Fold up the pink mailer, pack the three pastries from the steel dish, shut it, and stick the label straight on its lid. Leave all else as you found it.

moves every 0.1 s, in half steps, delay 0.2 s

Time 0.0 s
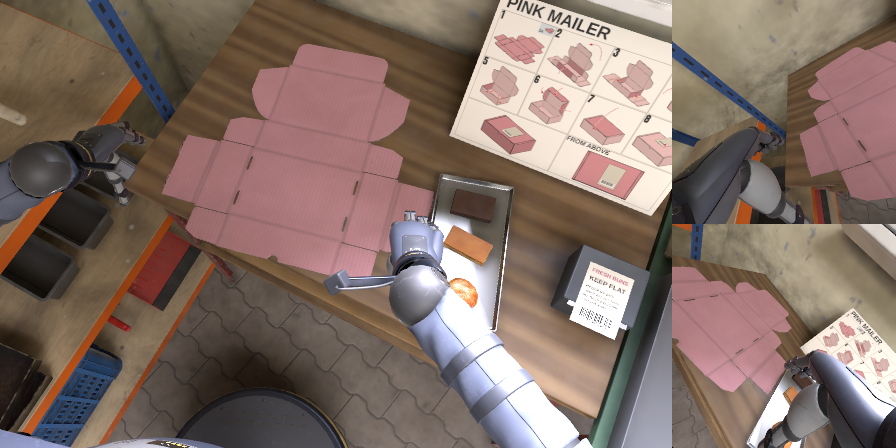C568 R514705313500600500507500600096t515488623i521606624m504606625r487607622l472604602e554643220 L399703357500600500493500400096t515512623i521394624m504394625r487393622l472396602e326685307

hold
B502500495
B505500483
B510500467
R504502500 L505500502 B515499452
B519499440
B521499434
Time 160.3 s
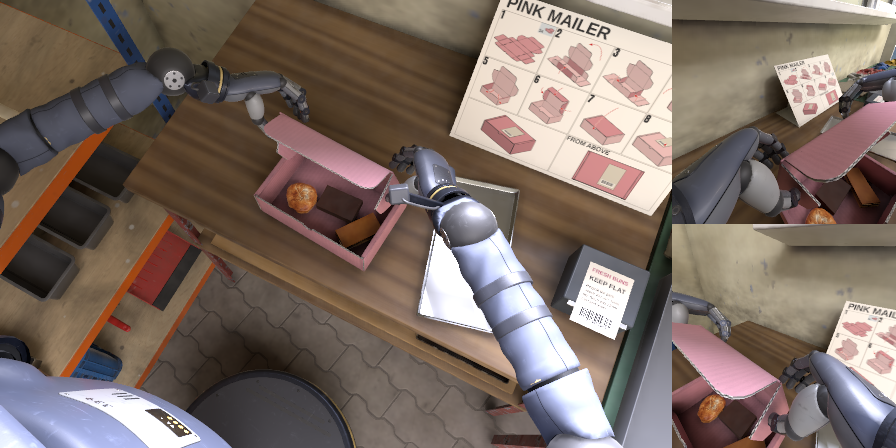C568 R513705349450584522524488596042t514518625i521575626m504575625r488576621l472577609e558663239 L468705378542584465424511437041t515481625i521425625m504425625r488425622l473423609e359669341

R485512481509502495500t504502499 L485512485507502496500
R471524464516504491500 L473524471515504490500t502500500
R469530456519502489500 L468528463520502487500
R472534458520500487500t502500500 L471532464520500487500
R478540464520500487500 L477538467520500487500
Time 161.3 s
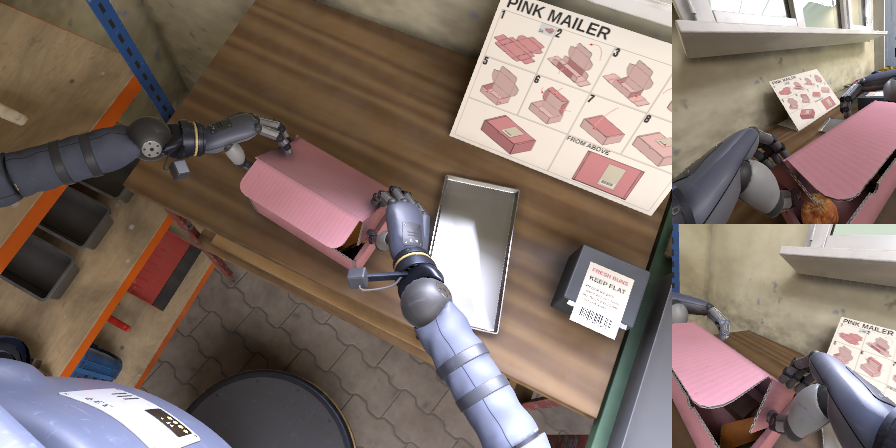C568 R505718337464582545520460589041t518520624i521576626m504575625r488576621l472577609e553680222 L459718367556582486427540444043t515482625i522424625m504424625r488425622l473423609e343675331

Lm500503500
Li500501499
Lm500504500
Li500501500m500504500
R504498498496502502500t499496500i500503500m499503500r500504500l500504500 L500502504496502505500t500494499i500504500m500502499r500504500l499503500
R518476483482508510500t499495500i500505500m499505500r500505500l501505500 L494484526486506517500t500494500i500505500r500505500l499504500
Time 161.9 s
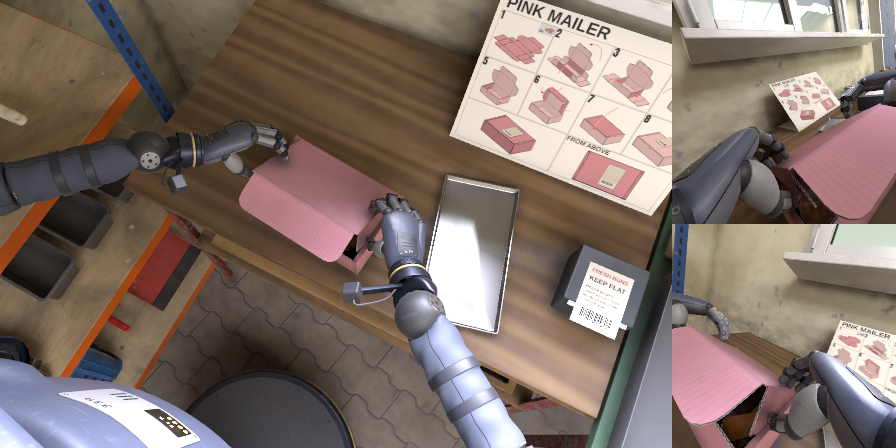C568 R504721336466581548519456588042t516519625i521575626m504576625r488576621l472577609e550685218 L458720366558581489428544446044t515483625i521425625m504423626r488425622l473423609e341677328

R527448467467514516500m500505500l500504500 L490462553479514528500i501500500m499501499l500504500
R515422465470520507500l500502500e539428504 L505452572492524532500t501495499i500503499m500502499r500501500l500503500
R493406474481524494500m501500500 L529456578512532530500t500496499m500502500r500501500
R473402485490528482500 L551468568525540525500t500494499i500505500m500504500
R459408495498528476500 L562486550530546518500t500494499i500504500
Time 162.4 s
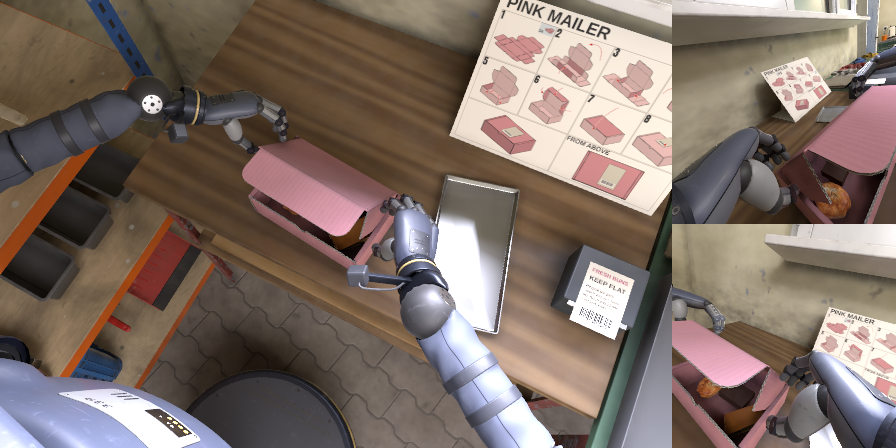C568 R508708329466587537533474591052t515514625i521580626m504581625r488580621l472582609e556674218 L458713378538590477414525455034t515476624i521428625m504425625r488429622l472428609e348672335

R441426514510530465500e462532619 L570506528534552511500t500502501i500498501m500501501
R423448531519530455500e432544651 L575520512534556509500t500494499i500503500m500502500
R405468543525526450500e404546658 L579532495528554505500t500505501i500499500m500502500
R397484550528524451500e386538647 L581540481520548503500
R394500551528518455500e381526624 L578550468513542502500
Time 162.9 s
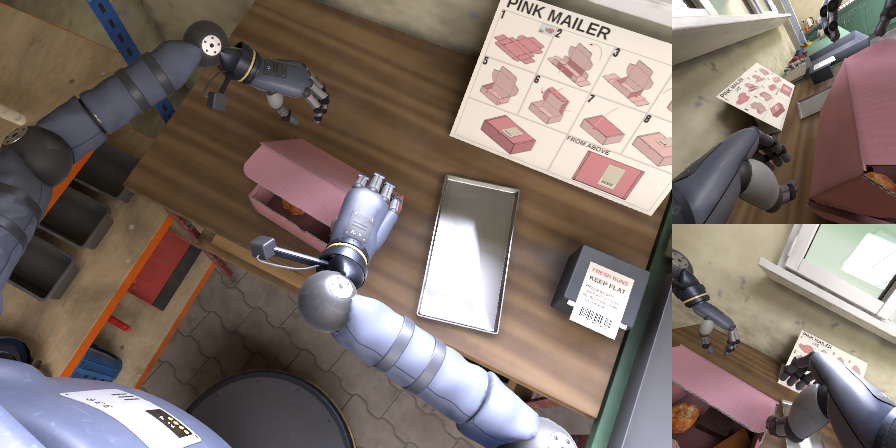C568 R495689332504588548546456577051t515514625i521580626m504580625r488580621l472582609e549678243 L475714387518598491402519505025t515470623i521432625m504429625r488430622l472428609e379669345

R399510549525512461500e390516595 L573556462507536501500
R436510528515506478500e432506551 L554568461502526499500
Re477500517 L531572465502516499500
L513552477
L505522493500502500500
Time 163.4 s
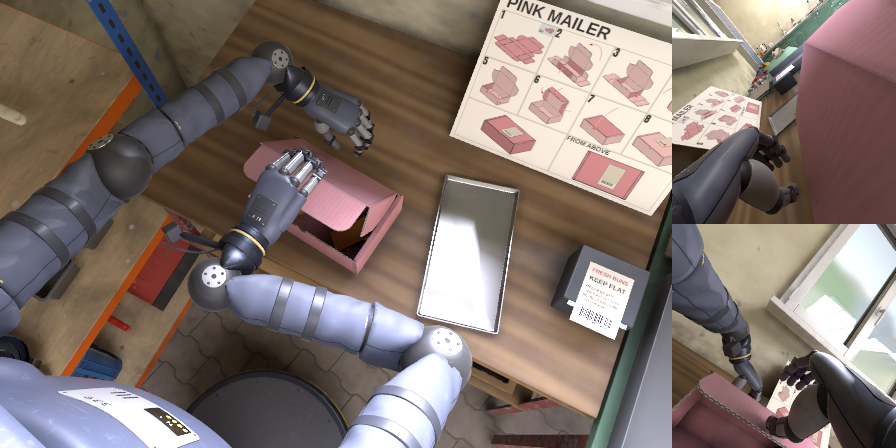C568 R474689344537570561536429560051t515514625i521580626m504580625r488580621l472582609e522685271 L493730378515599492409517538030t515476624i521431625m504430625r488430622l472428609e412668339

R498498501 L498506501
hold
hold
hold
R495526496 L495500496
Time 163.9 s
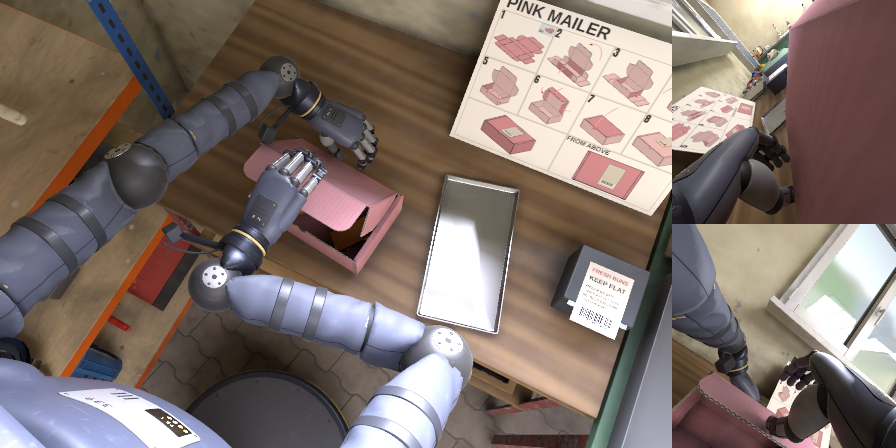C568 R474689344537571561536429561051t515514625i521580626m504580625r488580621l472582609e523684272 L494735376515599492410517540030t515476624i521431625m504430625r488430622l472428609e417670336

R492554493 L492500493
R490568490 L491500496
R492568490e487544464
R497570495t501498500e487542464
R504568503t501498499 L501500497
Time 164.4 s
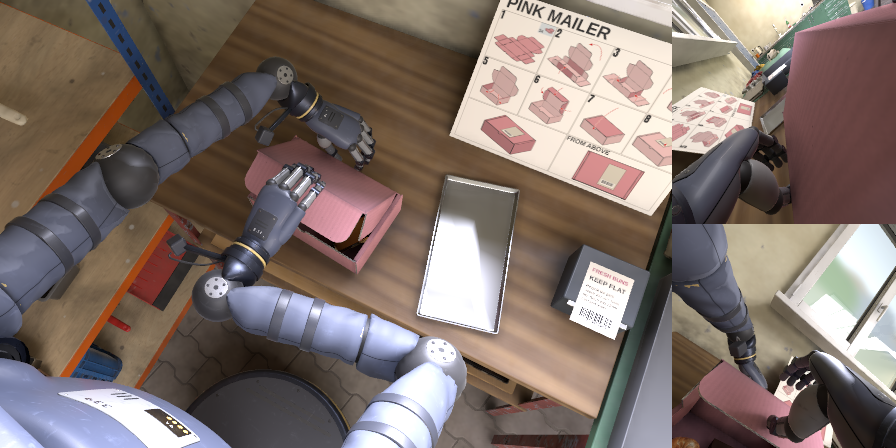C568 R472698342536571561536429561051t514514625i521580626m504580625r488580621l472582609e521689269 L493734375515599493410517540030t515476624i521431625m504430625r488430622l472428609e413672337

R508556511 Lt501501500
R511542517
R516530521t501500500
R517520523498500501500
R515516519484500509500
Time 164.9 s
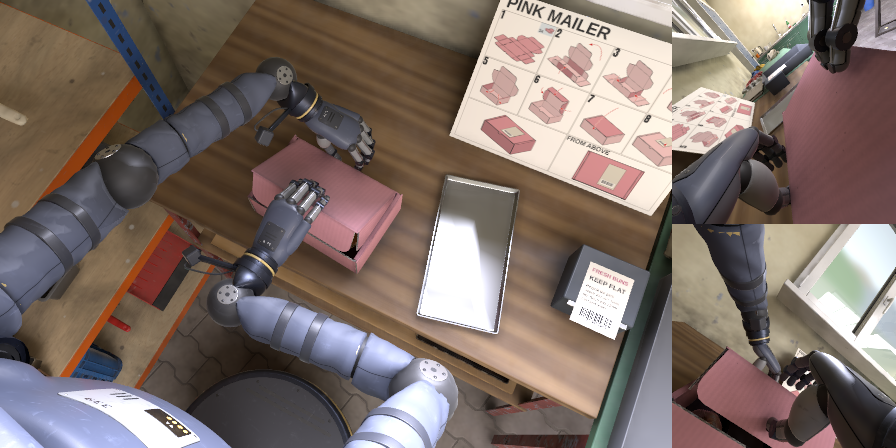C568 R473715344536571561536429561054t514512624i521580626m504580625r488580621l472582609e519696262 L492734375515599492410517540031t514476624i521431625m504430625r488430622l472428609e413672337

R511518517468500517500t501502501e508490507 Lt503500500
R509520513459500525500e507486512
R508520511454500528500t500503501e508480519
R507520508450500530500t500504500e504478520 Lt504500501
R502522504450500530500i500498500m500498500r500495500l500495500e499484519
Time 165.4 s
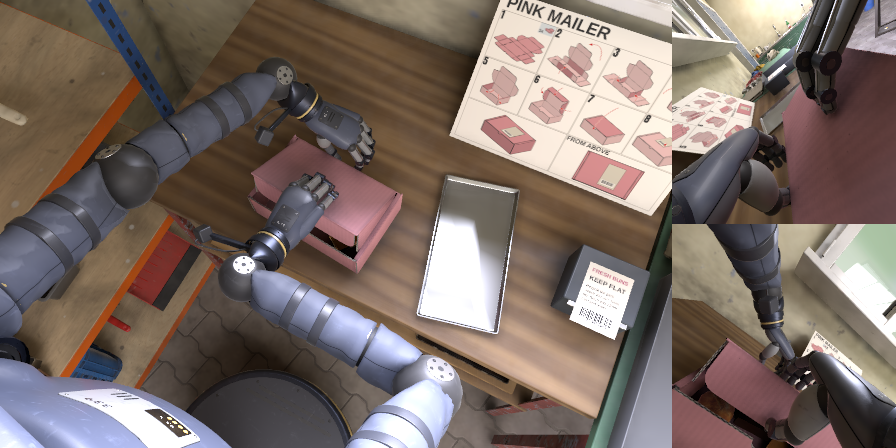C568 R475720347525588541545452576056t515510625i521581626m504581625r488580621l472582609e520695263 L493734375515599492410517540031t514476624i521431625m504430625r488430622l472428609e413672337

R495522496452500529500t500511499i500496500m500496500
R493522492457500526500i500496500
R499518498467498518500t500513499 Lt504499500
R507514508479498512500m500495499r500499500l500499500
R512510518496500502500t500496501i500503500m500501500r500505500l500505500
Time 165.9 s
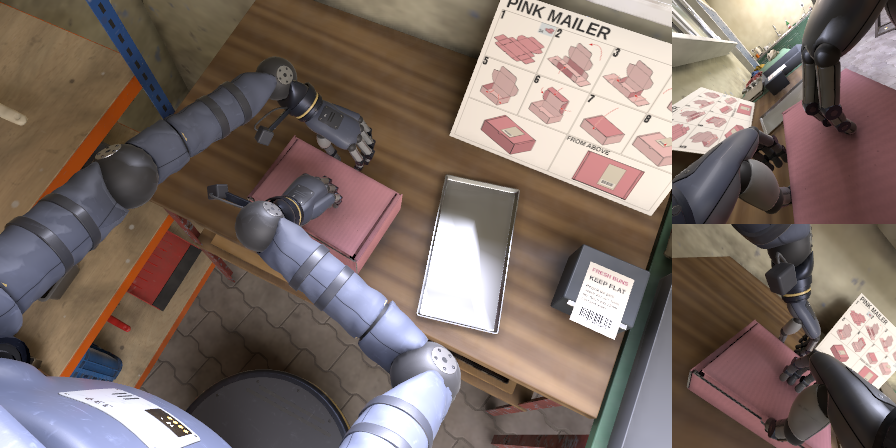C568 R474726345503600504552495586055t515511624i521579626m504582625r488576621l472578609e519691268 L493734375515599492410517540032t515477625i521431625m504430625r488430622l472428609e413672337

R515510524507500496500
R511512517507500496500i500508500
R506514506t500498500i500509501 Lt501499499
R503514501i500510501m499503501
Ri500511501m499504501
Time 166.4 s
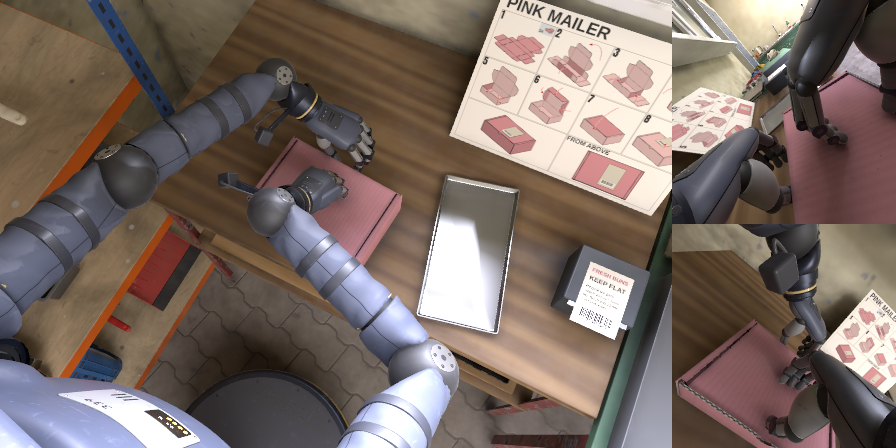C568 R477728349500600500551500586048t515513625i521574624m504578624r488580621l472582609e519690269 L492734375515599492410517540031t516477625i521431625m504430625r488430622l472428609e413672337

Ri500512501 Lt501500500
Ri500513501m500505502
R506508499t500505500i501501501m500498501r500496500l500495500 L502494504
R517476493499500498500t500506500i501497501m500496501r500490500l500494500 L496462509501498502500
R532442487501500497500i500495500m500495500r500495500l500494500e533476498 L488428516501494502500t502500501
R553436471505500497500t500505500i500494500m500494500r500495500l500494500e555476479 L463422516501490502500t500500501
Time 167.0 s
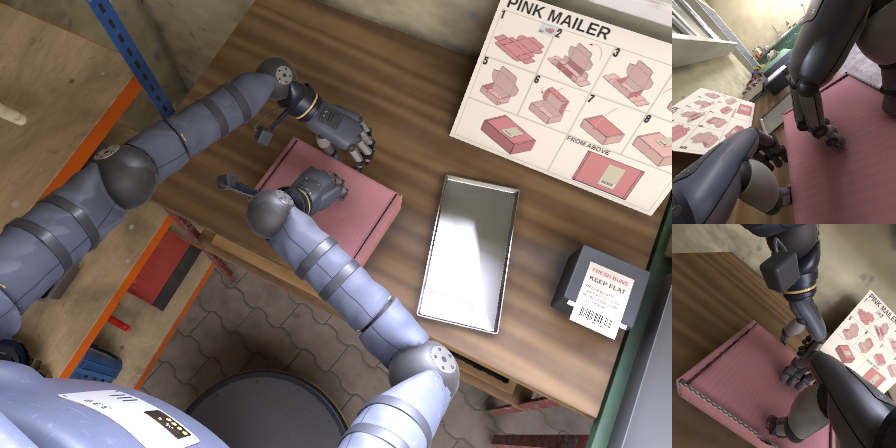C568 R477727349500600501551499586048t515515625i521578626m504578625r488578621l472580609e519691268 L492733375515599492410517540030t515476624i521431625m504430625r488430622l472428609e412672337

R575456454507500496500t500505500i500496500m500495500r500497500e569486451 L437434510501488502500t499500500
R592478443509500495500t500501500i500499500m500499500e580492425 L415450508502484504500e384490522
R602490440511498494500t500507498i500495499m500498499e582488407 L405460509500482504500e382486514
R606494440511498494500t500502500i500499500m500499500e578482398 L399464512500482504500
R608494439511498494500e572476390 L407466510500482504500
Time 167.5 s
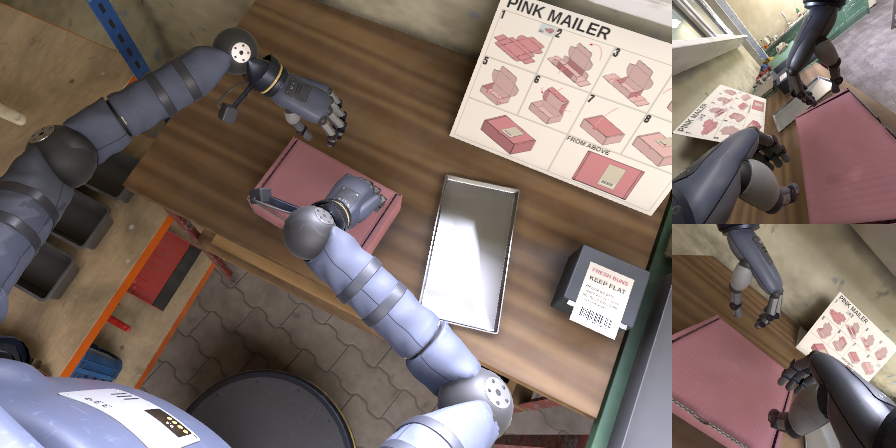C568 R496716338504600507550491586035t515522625i521571626m504572625r488571621l472573609e534687258 L477716379513599496406514530030t515476624i521431625m504430625r488430622l472428609e389669345

R607494437511498494500e565468385 L443476504
R607494437511500494500e556458382 L480492502
R608496439511500494500e546448384 Ll500499500
R609496440511498494500e537440384 L504502500
R606496440511498494500e527432387
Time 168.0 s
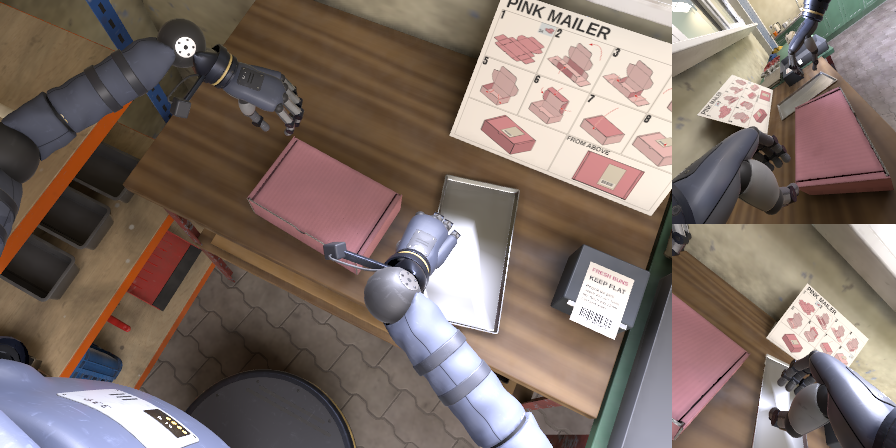C568 R526714322510598518548480585031t515524625i521570626m504570626r488570621l472572609e553679228 L461710381511599498403511520030t515476624i521431625m504430625r488430622l472428609e369666345

R605494438512498493500e517426393
R605494438512500493500e510420401
R605496438511500494500
R608496439511498494500
R606494440511498494500
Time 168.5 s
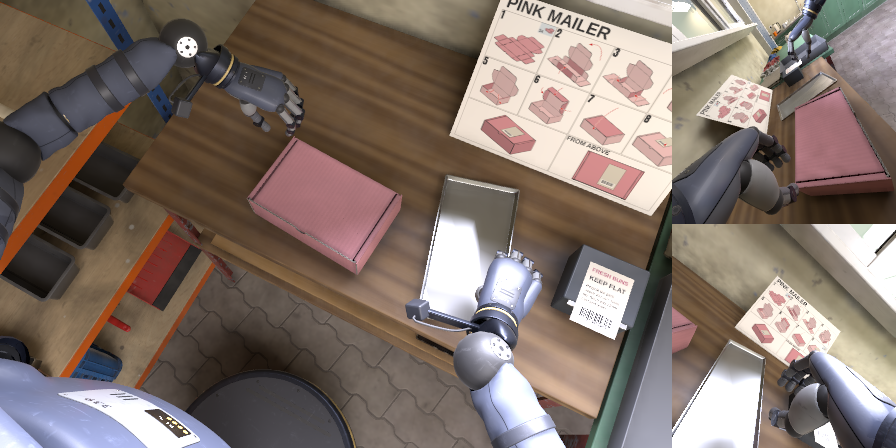C568 R552713307515595527546469583031t515524625i521570626m504570626r488570621l472572609e560660198 L461710381511599497403511521030t515476624i521431625m504430625r488430622l472427609e369666345

R606494440512498493500
R599494443511500494500
R560498465505500497500
R519500489
hold
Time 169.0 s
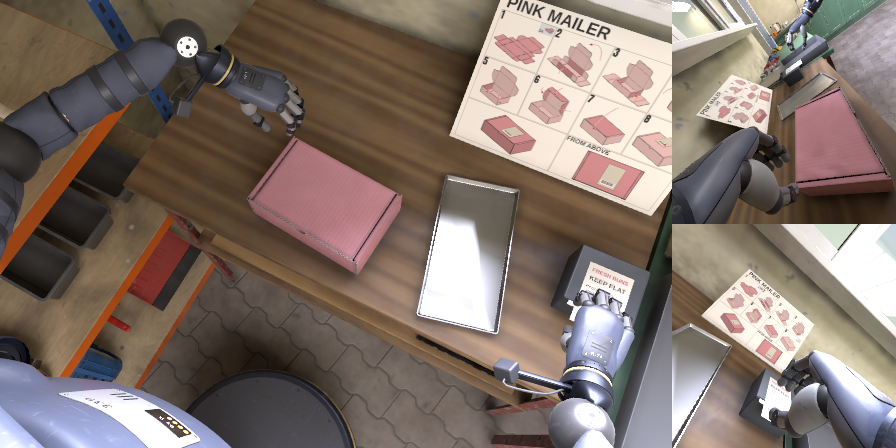C568 R581711291520591537542458580031t515524625i521570626m504570626r488570621l472572609e557641183 L461710381511599497403511521030t515476624i521431625m504430625r488430622l472427609e369666345

hold
hold
hold
R533498482505500497500
R565496464509498495500
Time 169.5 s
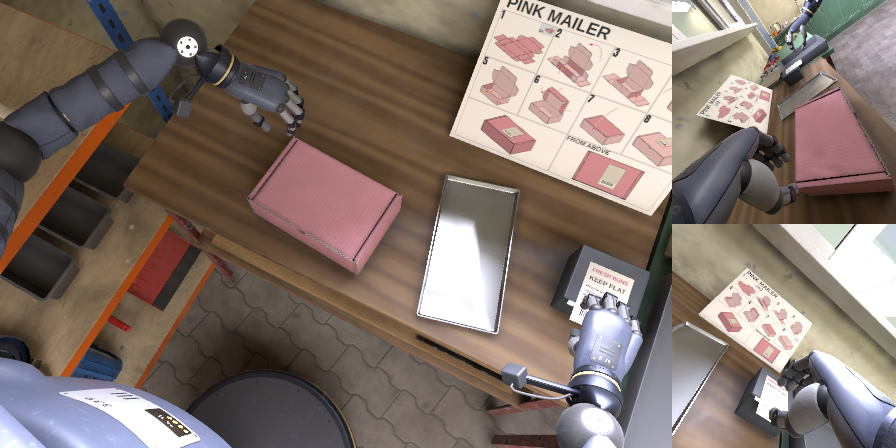C568 R583711290520590537542457580031t515524625i521570626m504570626r488570621l472572609e557639182 L461710381511599497403511521030t515476624i521431625m504430625r488430622l472427609e369666345

R563498461
R535500476502500499500
R514500492
R504500498
hold
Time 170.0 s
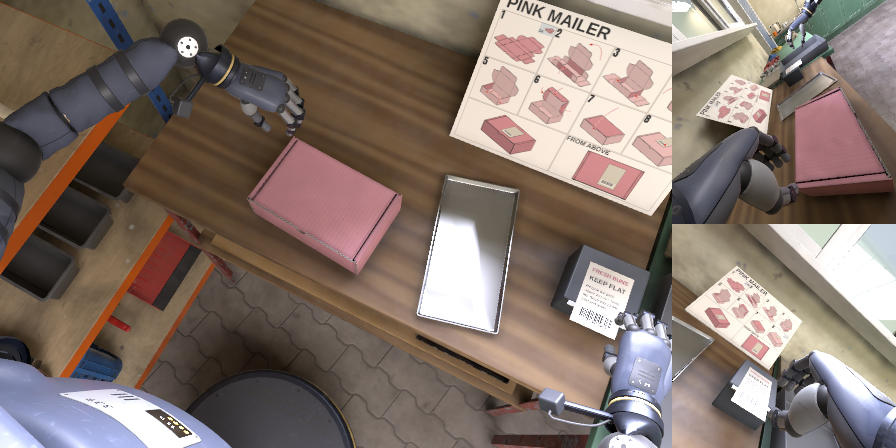C568 R595710283522588541541453579031t515524625i521570626m504570626r488570621l472572609e556636180 L461710381511599497403511521030t515476624i521431625m504430625r488430622l472427609e369666345

hold
hold
R495512496511500494500
R491522491521500488500
R486526492526500488500
R486528492526500488500
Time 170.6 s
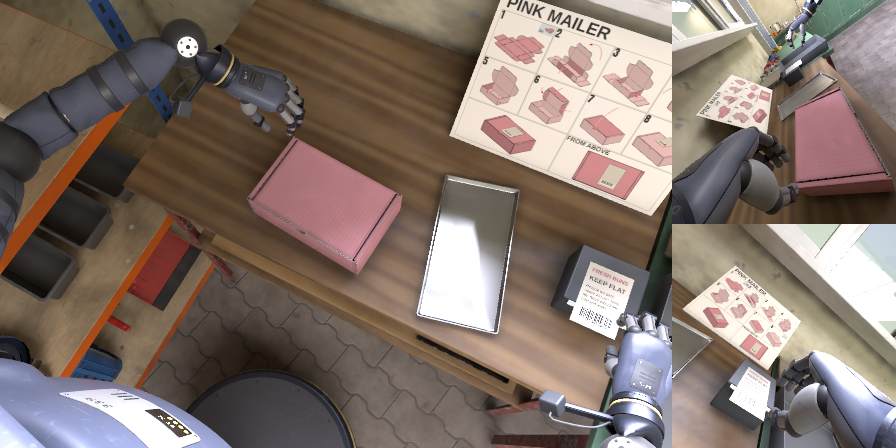C568 R595712283524587543540450577031t515524625i521570626m504570626r488570621l472572609e556636180 L461710381511599497403511521030t515476624i521431625m504430625r488430622l472427609e369666345

R485538493534500483500
R482552492543500479500
R485564497547498474500e503606546
R491568509549500473500
R501546527536500483500
